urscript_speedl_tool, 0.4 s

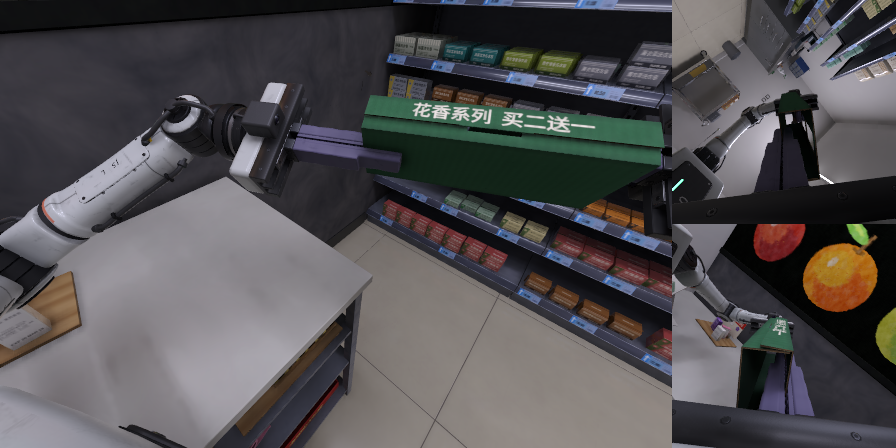R 182 117 252, -95 1 33, 28 -50 82, 1. L 59 137 261, 95 0 -33, 28 -50 82, 1. Base. Head 19 42. Camera 517, 0 67 74, 100 0 0

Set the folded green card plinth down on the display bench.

speedl(in_tool([-0.001, 0.000, 0.000, 0.00, 0.00, 0.01]), a=5) # right
rq_move(227) # right
speedl(in_tool([0.000, 0.000, 0.000, 0.00, 0.00, 0.00]), a=5) # left
rq_move(254) # left
set_base([0.000, 0.000, 0.000])
set_head([0.00, 0.00])
